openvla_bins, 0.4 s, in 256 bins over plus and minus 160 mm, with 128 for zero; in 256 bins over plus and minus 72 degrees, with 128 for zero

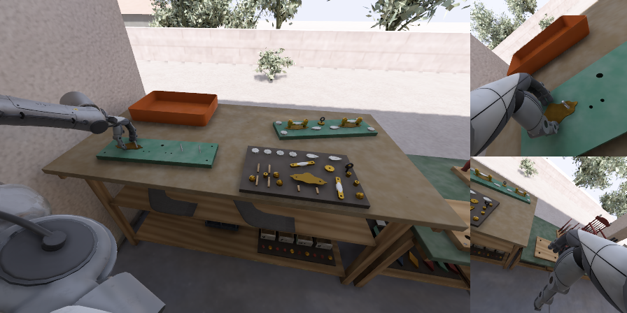R 614 126 208, 0 78 62, 49 -54 68, 104, tips 9 -10 133, 25 112 135, 7 113 135, -11 113 131. L -448 -59 786, 1 78 63, -10 63 -77, 44, tips 14 -21 134, 26 -81 135, 7 -81 135, -11 -44 71. Base. Head 29 39. Camera 483, 0 -78 -63

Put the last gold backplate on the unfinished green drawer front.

128 128 128 128 128 128 255 128 128 128 128 128 128 128 128 128 128 128 128 132 112 115 128 128 128 108 128 128 128 128 128 128 128 128 128 128 128 128 128 128 128 128 128
